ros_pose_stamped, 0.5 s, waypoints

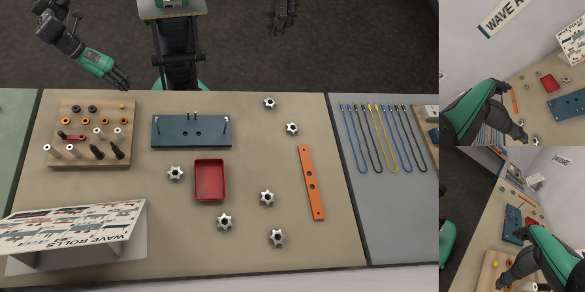R 372 -265 174, 2 5 -100, 45 89 6, 96, tips 15 -12 123, 21 106 124, 4 106 125, -13 107 122, -28 104 102. L 509 163 508, 0 0 -100, -100 0 0, 96, tips 15 12 123, 21 -106 124, 4 -106 125, -13 -107 122, -28 -104 102. Base. Camera 992 -100 924, -37 17 -91, 23 97 9
right_pose: {position: {x: 0.3717, y: -0.2650, z: 0.1740}, orientation: {x: 0.233, y: 0.972, z: 0.029, w: 0.005}}
right_gripper: {position: 0.0960}
right_thumb: {thumb_x: 0.0151, thumb_y: -0.0120, thumb_z: 0.1231}
right_index: {index_x: 0.0211, index_y: 0.1057, index_z: 0.1242}
right_middle: {middle_x: 0.0040, middle_y: 0.1062, middle_z: 0.1253}
right_ring: {ring_x: -0.0125, ring_y: 0.1068, ring_z: 0.1216}
right_little: {little_x: -0.0281, little_y: 0.1044, little_z: 0.1022}
left_pose: {position: {x: 0.5089, y: 0.1631, z: 0.5082}, orientation: {x: -0.707, y: 0.707, z: 0.000, w: 0.001}}
left_gripper: {position: 0.0960}
left_thumb: {thumb_x: 0.0150, thumb_y: 0.0120, thumb_z: 0.1231}
left_index: {index_x: 0.0211, index_y: -0.1057, index_z: 0.1242}
left_middle: {middle_x: 0.0040, middle_y: -0.1062, middle_z: 0.1253}
left_ring: {ring_x: -0.0125, ring_y: -0.1069, ring_z: 0.1215}
left_little: {little_x: -0.0281, little_y: -0.1044, little_z: 0.1022}
base: {forward: 0.0000, left: 0.0000, turn_left: 0.000}

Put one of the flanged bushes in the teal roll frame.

right_pose: {position: {x: 0.3749, y: -0.2633, z: 0.1733}, orientation: {x: 0.233, y: 0.972, z: 0.028, w: 0.004}}
right_thumb: {thumb_x: 0.0149, thumb_y: -0.0119, thumb_z: 0.1231}
right_index: {index_x: 0.0211, index_y: 0.1056, index_z: 0.1243}
right_middle: {middle_x: 0.0039, middle_y: 0.1062, middle_z: 0.1253}
right_ring: {ring_x: -0.0126, ring_y: 0.1067, ring_z: 0.1216}
right_little: {little_x: -0.0282, little_y: 0.1043, little_z: 0.1022}
left_pose: {position: {x: 0.5133, y: 0.1656, z: 0.5059}, orientation: {x: -0.707, y: 0.707, z: 0.001, w: -0.001}}
base: {forward: 0.0763, left: 0.0563, turn_left: -0.144}
